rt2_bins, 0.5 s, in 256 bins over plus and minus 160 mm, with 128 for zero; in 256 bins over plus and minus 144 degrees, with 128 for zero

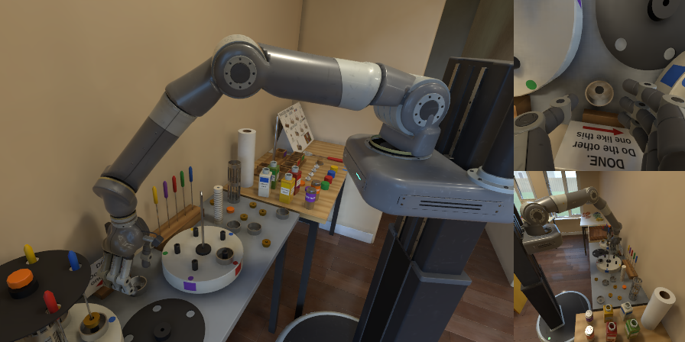R 713 89 66, 0 0 -100, 26 96 0, 66, tips 0 -46 176, 30 44 178, 0 43 178, -30 44 178. Base. Camera 369 643 677, 3 -90 -44, -100 -6 5

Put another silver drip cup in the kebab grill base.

0 129 129 103 128 128 128 143 128 128 128 128 128 128 128 128 128 128 128 128 128 128 128
